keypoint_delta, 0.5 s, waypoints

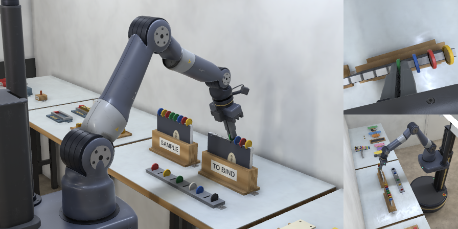R 214 564 1679, 27 94 22, 62 0 -78, 4. Base. Camera 1569, 0 28 96, 100 -1 0

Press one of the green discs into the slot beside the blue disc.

R500516499502500497497500504 B500500500
